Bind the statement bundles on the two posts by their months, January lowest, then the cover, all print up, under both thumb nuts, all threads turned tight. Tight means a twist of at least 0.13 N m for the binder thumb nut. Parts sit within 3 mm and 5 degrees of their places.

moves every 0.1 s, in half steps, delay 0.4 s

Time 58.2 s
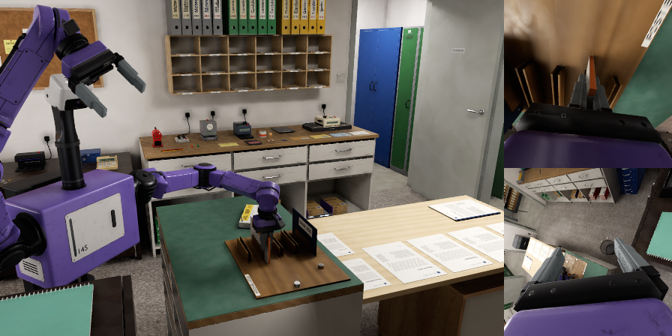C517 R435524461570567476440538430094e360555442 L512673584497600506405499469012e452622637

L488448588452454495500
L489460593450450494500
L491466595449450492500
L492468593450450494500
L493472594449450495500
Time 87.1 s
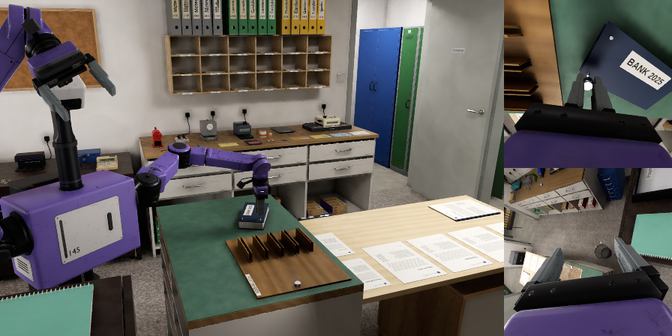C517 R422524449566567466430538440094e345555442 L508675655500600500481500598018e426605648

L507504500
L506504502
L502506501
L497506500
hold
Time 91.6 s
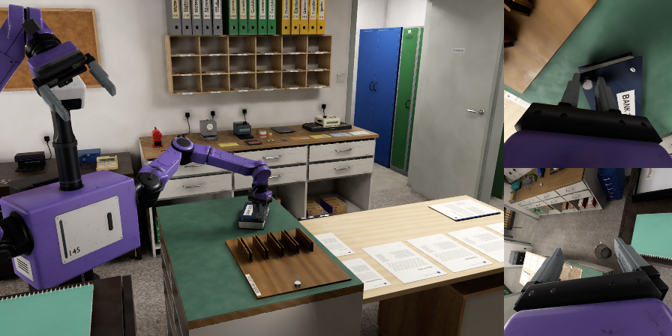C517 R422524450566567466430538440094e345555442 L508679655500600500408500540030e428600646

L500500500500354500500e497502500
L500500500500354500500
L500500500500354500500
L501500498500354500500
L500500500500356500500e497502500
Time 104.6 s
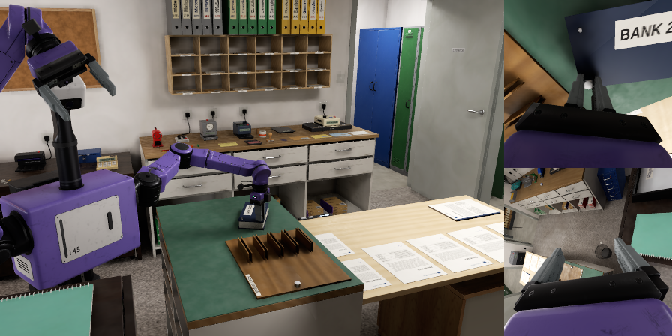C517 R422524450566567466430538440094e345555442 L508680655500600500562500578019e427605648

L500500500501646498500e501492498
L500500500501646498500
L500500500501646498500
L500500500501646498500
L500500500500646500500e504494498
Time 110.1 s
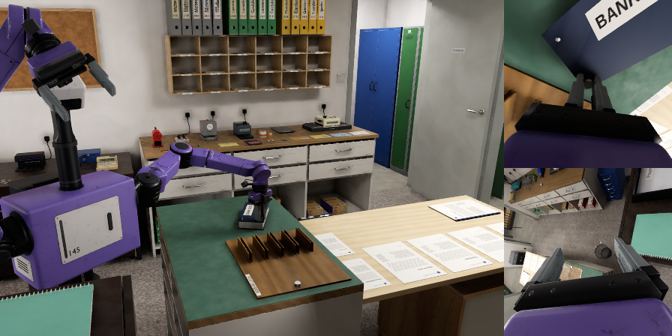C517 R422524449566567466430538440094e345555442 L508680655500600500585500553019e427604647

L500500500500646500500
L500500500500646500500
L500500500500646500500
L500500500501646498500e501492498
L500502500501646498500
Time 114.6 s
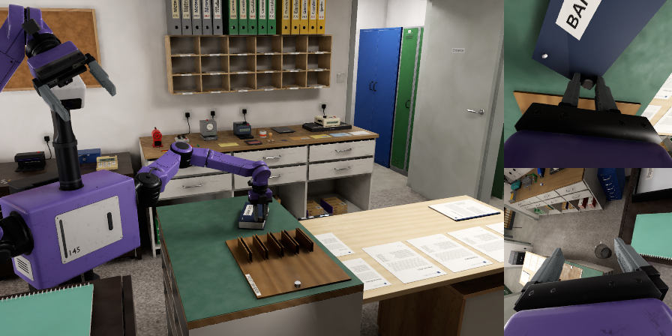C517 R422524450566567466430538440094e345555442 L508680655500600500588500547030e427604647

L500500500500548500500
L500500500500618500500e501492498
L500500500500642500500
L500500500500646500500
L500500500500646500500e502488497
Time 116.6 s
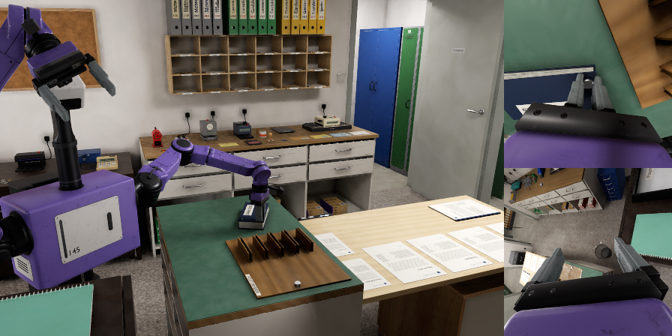C517 R422524449566567466430538440094e345555442 L508680655500600500439500420019e428601646

L500502500500646500500
L500502500500646500500
L500502500500638500500
L500502500500596500500
L500502500500548500500
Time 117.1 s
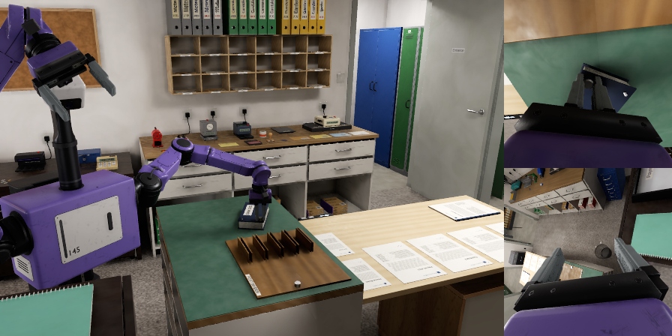C517 R422524450566567466430538440094e345555442 L508680655500600500402500519019e429600646

hold
hold
hold
L500500500500452500511e501494498
L500500500500402500500
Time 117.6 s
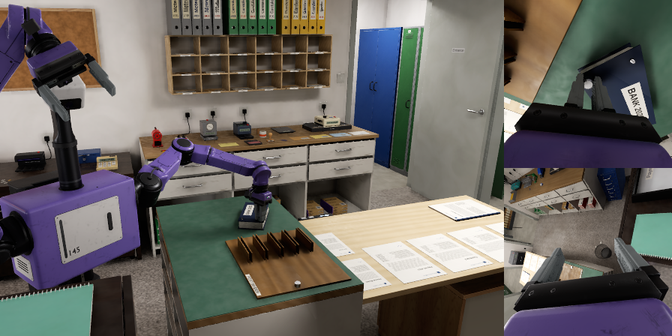C517 R422524449566567466430538440094e345555442 L508680655500600500433500574019e429600646

L500500500500364500500
L500500500500356500500e497502500
L498500499500356500500
L498500499500356500500
L500498500500356500500e499502502
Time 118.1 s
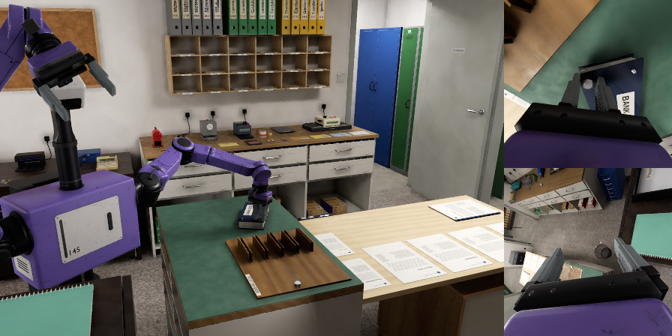C517 R422524450566567466430538440094e345555442 L508680655500600500412500547030e429600646

L500500500500356500500
L500500500500356500500
L501500498500356500500e500502500
L500498500500356500500
L500498500500356500500
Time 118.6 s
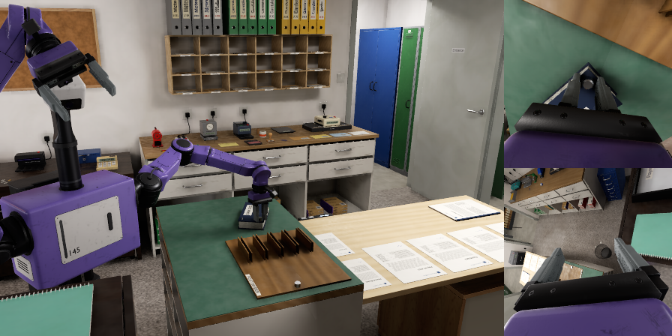C517 R422524450566567466430538440094e345555442 L508680655500600500425500434030e429601646

L500500500500356500500
L500500500500370500479e499504502
L500500500500444500500
L498500499500530500500
L498500499500592500500
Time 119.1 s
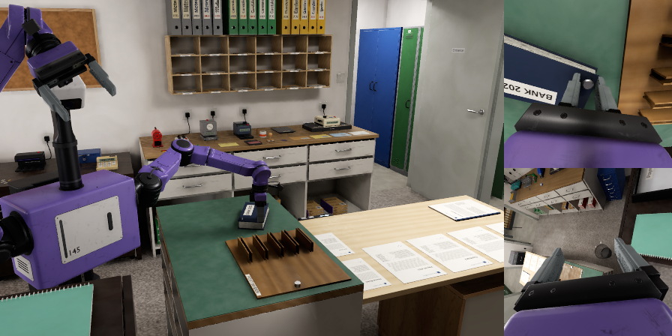C517 R422524450566567466430538440094e345555442 L508680655500600500525500403030e428602647

L498500499500614500500
L498500499500618500500e502492497
L500500500500618500500
L500500500500618500500
L500500500500614500500
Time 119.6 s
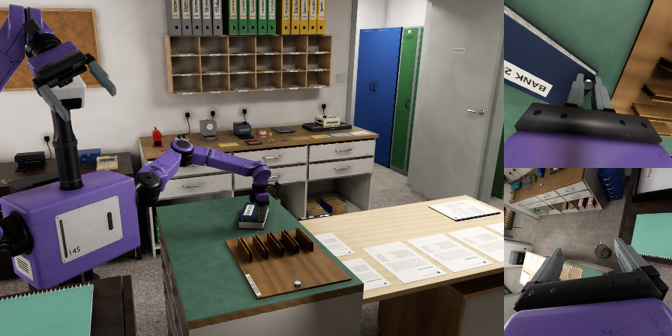C517 R422524450566567466430538440094e345555442 L509680655500600500513500401019e428602647

L500500500500586500500
L500500500500550500500
L500500500501524498500
L500500500501512498500
hold
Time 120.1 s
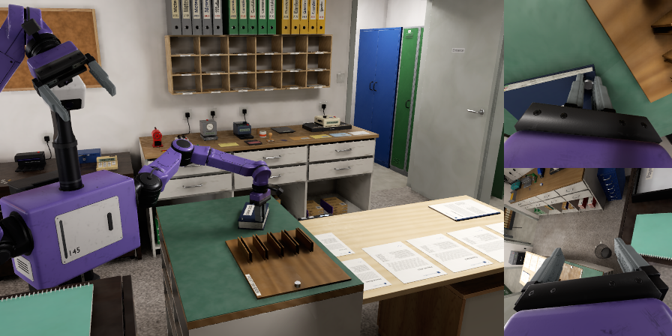C517 R422524449566567466430538440094e345555442 L508680655500600500435500424019e428601646

hold
L500500500500502500500
hold
hold
L500500500500502500517
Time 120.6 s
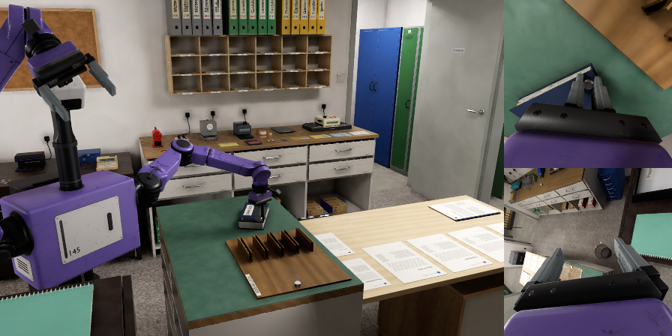C517 R422524450566567466430538440094e345555442 L508680655500600500427500432019e428601646

hold
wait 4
L501470491500498500500e500484497
L505446476500494500500
L515446435500484500500
L523472393500474500500
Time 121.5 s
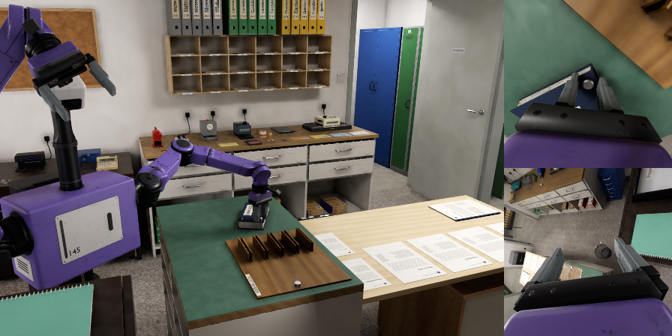C517 R422524450566567466430538440094e345555442 L508680655500600500426500433036e428601646

L531492362499466502500
L534500354499464502500
L534502354500464500500e553514484
L531502355500466500500e559520481
L531500355500466500500
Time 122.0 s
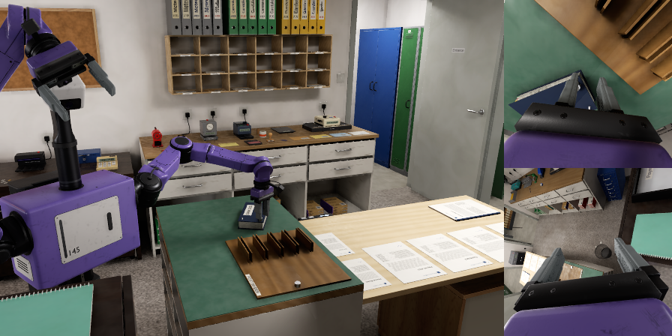C517 R421524449566567466430538440094e345555442 L512672639500600500436500423036e430599645

L531500355500464500500
L534500354500464500500
L534502354498464499500
L534506354498466499500
L531510355498466499500
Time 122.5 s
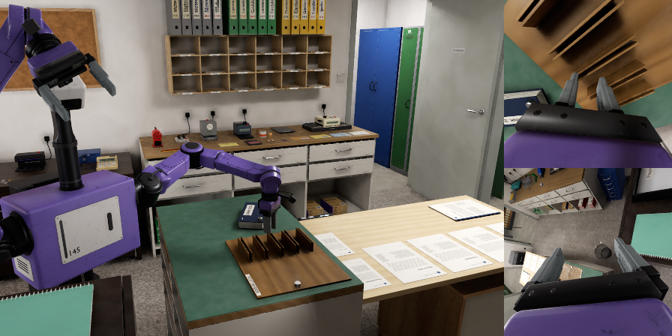C517 R421524449566567466430538440094e345555442 L519673607500600500459500409036e443605641

L530514356500466500500
L530518356500466500500
L533520356500466500500
L533524359500466497500
L529530375500470497500e549548402
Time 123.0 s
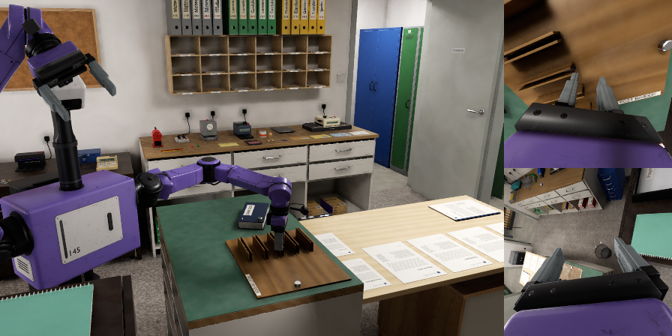C517 R422524450566567466430538440094e345555442 L525674575500600500485500401036e461618628

L522536398501474498500e535540414
L513530438
L506518472
hold
L499500502498500499500
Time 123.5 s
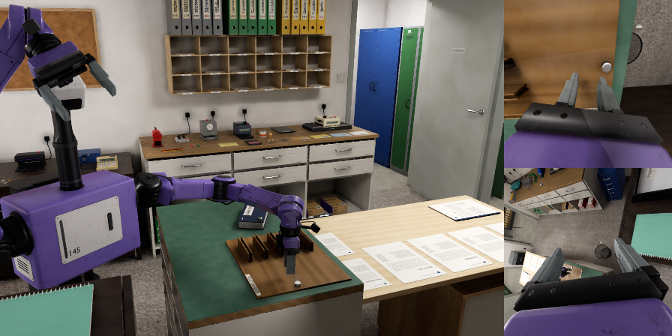C517 R422524449566567466430538440094e345555442 L532680546500600500509500400036e474629606

hold
hold
L520512500
L536522501
L536532501
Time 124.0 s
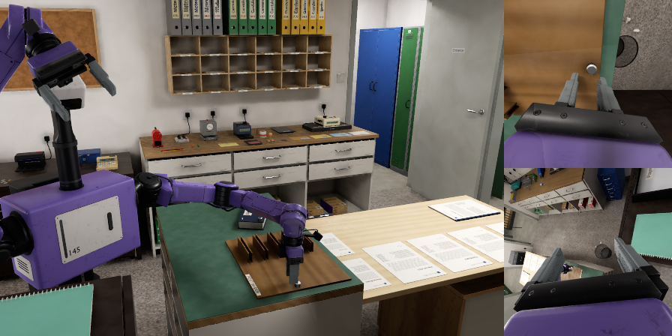C517 R422524450566567466430538440094e345555442 L532682542500600500512500401036e475630603

L522532501
L507524500
hold
hold
hold
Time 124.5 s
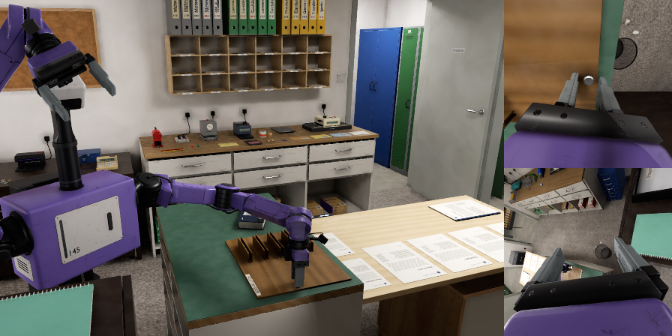C517 R422524449566567466430538440094e345555442 L537687542500600500512500401036e476632599

hold
L500500500500500500464
hold
hold
hold
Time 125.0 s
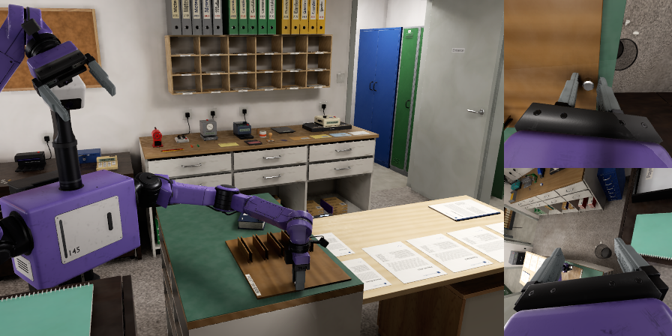C517 R422524450566567466430538440094e345555442 L537688542500600500512500401036e476632599

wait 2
L500470500500470500500
L500438500500440500500
L499410502500418500500
L492406511500414500500
L478426548500414500500
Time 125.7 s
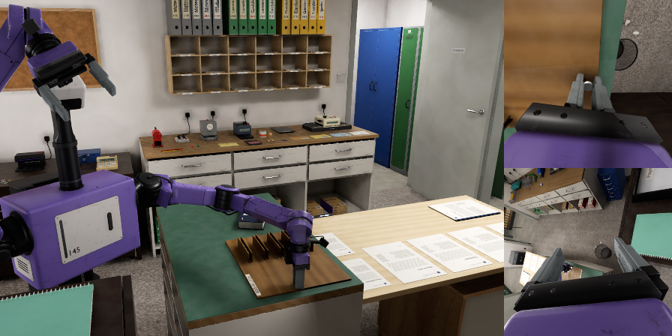C517 R422524450566567466430538440094e345555442 L537688542500600500513500401019e476632599

L460456589500414500500
L448482623499414502500e443472619
L441496635500414503500e431456623
L439500639500414503500
L437502635500414503500
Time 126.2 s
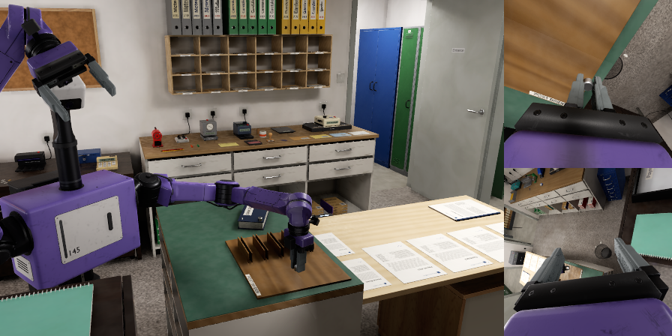C517 R422524449566567466430538440094e345555442 L536671546501600500567499426019e474627607

L437500635499414502500
L437500635499414502500
L438500636499412502500
L440502637500412503500e397438554
L440500637500414503500e397446544
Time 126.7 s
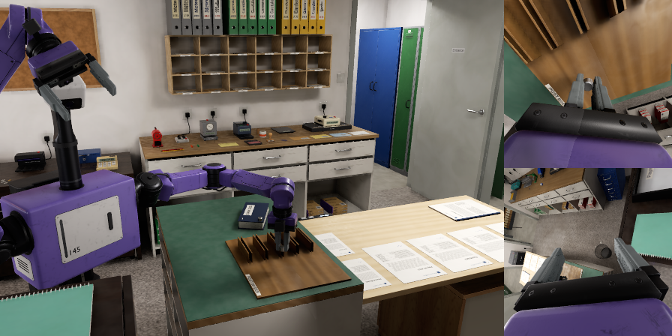C517 R422524450566567466430538440094e345555442 L524670575501600500599499483019e457615632

L438500636500414503500e398456535
L440498634499414502500e400468529
L440500634500414500500e405478522
L440500634500414500500e412482515
L440500634502414501500e419486510
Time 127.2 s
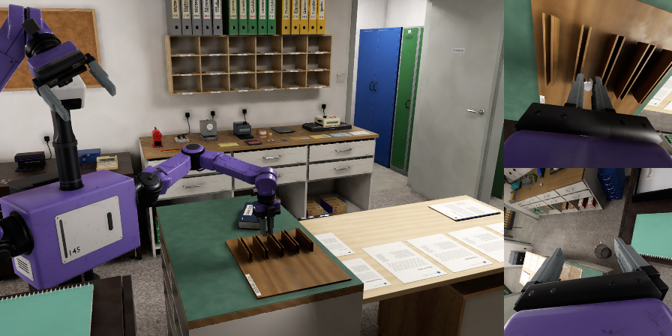C517 R422524450566567466430538440094e345555442 L511670605500600500588500547019e434602644

L441500632499414502500e426490506
L442500631500414500500e436496503
L447506620500414500500e449502502
L456512601502418501500e462506502
L470512565502444501500
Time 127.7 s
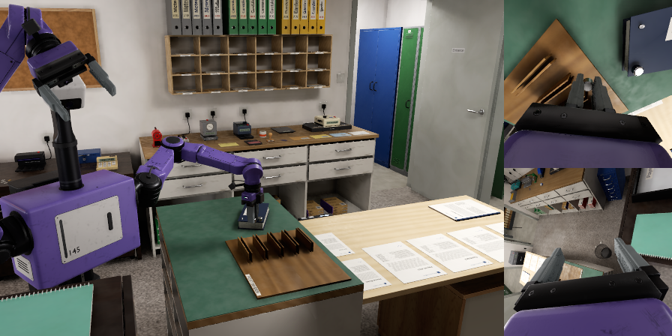C517 R422524450566567466430538440094e345555442 L499670632501600500546500589019e418598648

L486506529502472501500
hold
hold
L501500498
L500502500
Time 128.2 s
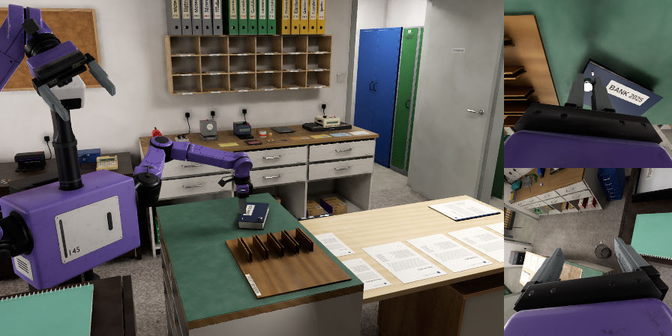C517 R421524450566567466430538440094e345555442 L489671657500600500485500599019e407598649

L499516502
L497528500
L496534499
L497530498
L498520499
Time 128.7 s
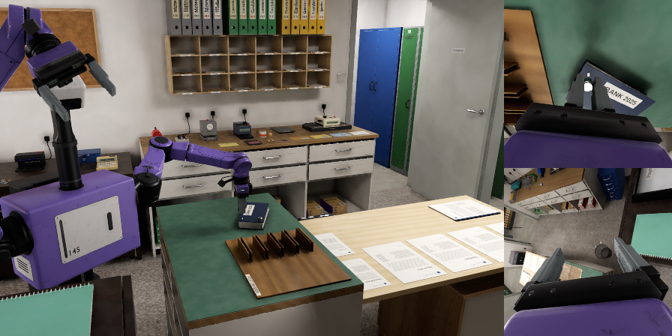C517 R422524450566567466430538440094e345555442 L488672658500600500482500598019e407599649

L500514500
L504506501
L507504500
L504504501
L502506501
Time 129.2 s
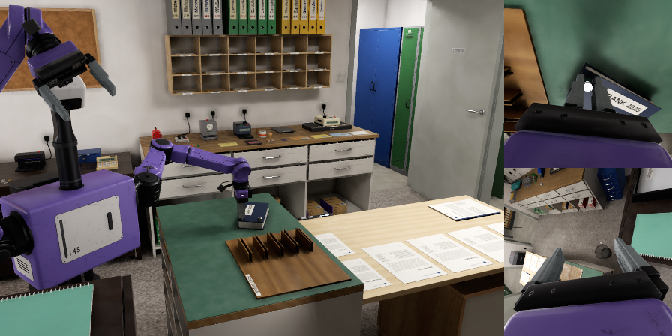C517 R422524450566567466430538440094e345555442 L488678658500600500483500598019e407601649

L498506499
L498504499
hold
hold
L497500500500550500500
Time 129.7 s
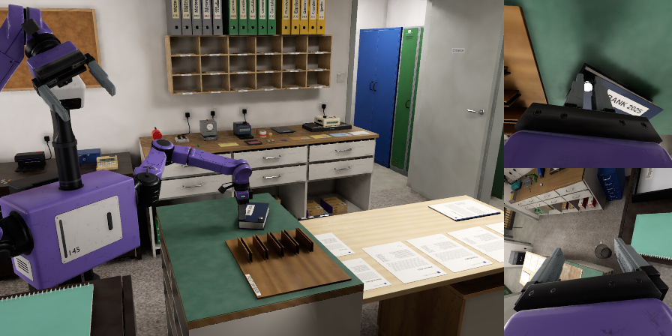C517 R422524450566567466430538440094e345555442 L488679658500600500483500598019e408602649

L499500502500598500500e500488497
L499502502500636500500
L500502503500644500500
L500502503500646500500e505484496
L502502501500646500500
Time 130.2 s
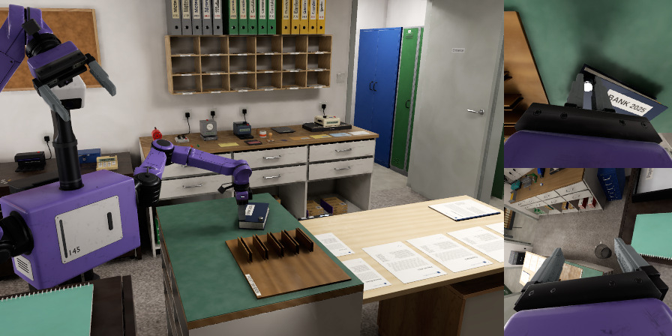C517 R422524450566567466430538440094e345555442 L488680658500600500497500600019e408602649

L502502501500646500500
L503502500500646500500
L501502498500646500500e507490497
L501502498500646500500
L501502498500646500500
